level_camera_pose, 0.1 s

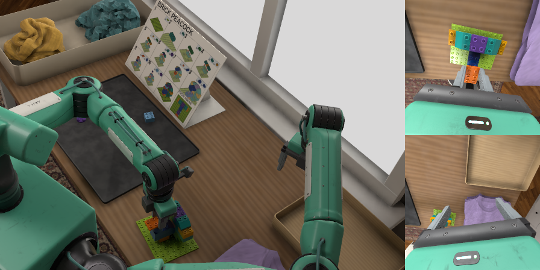R 352 947 765, 0 100 0, 81 0 -58, 110. L -11 1116 723, 1 100 1, 50 0 -87, 31. Camera 1225, 7 73 68, 100 -10 0
R588737441500600500581500442110 L497779431501600501550500413031

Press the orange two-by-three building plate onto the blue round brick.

L497779431501600501550500413021
